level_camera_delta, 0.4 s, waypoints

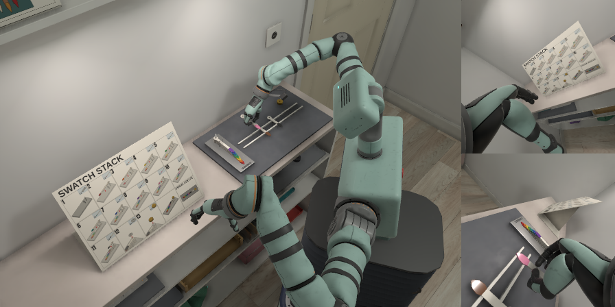R 86 1102 1144, -1 100 2, -73 1 -68, 0, tips 14 30 91, 15 48 92, 5 37 57. L -32 855 536, 0 100 0, 96 0 -29, 81, tips 13 10 103, 18 -89 104, 3 -90 105. Base. Camera 1184, 0 75 67, 100 0 0

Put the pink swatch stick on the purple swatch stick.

R417501438498500500499t500502499i500498499m500500500 L499500500 B500500500
